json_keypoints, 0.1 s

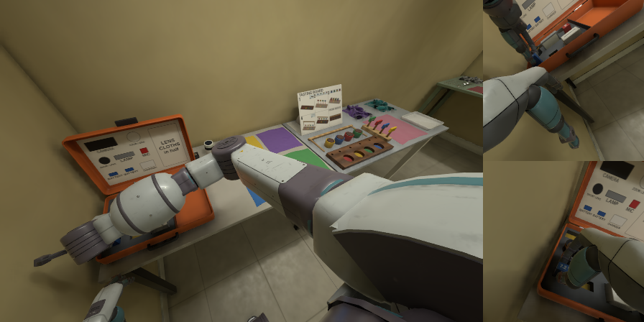R 593 271 871, 4 24 -97, 99 -14 0, 17, tips 21 38 153, 29 75 154, 5 76 154. L 368 258 803, 0 1 -100, -99 12 0, 119, tips 21 14 152, 30 -130 154, 6 -130 154. Base. Head -32 45. Camera 132 -43 1523, 60 -38 -71, -53 -85 0
{"right": {"points": [589.2, 242.3, 987.6, 575.1, 273.5, 871.1, 611.9, 268.4, 871.2], "thumb": [21.1, 38.0, 153.1], "index": [29.4, 75.2, 154.3], "middle": [5.5, 75.9, 154.1]}, "left": {"points": [368.2, 257.4, 923.4, 299.3, 266.2, 803.3, 437.3, 249.8, 803.4], "thumb": [21.4, 13.5, 151.9], "index": [30.0, -129.6, 153.6], "middle": [5.8, -130.1, 154.5]}, "base": [0.0, 0.0, 0.000], "head": [-0.560, 0.786]}

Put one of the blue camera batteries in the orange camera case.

{"right": {"points": [589.4, 242.3, 982.6, 582.5, 272.6, 866.2, 604.9, 269.5, 866.3], "thumb": [21.6, 50.9, 149.8], "index": [29.9, 66.8, 151.7], "middle": [5.7, 71.3, 152.3]}, "left": {"points": [367.9, 257.3, 923.5, 299.0, 266.1, 803.5, 437.0, 249.7, 803.5]}}
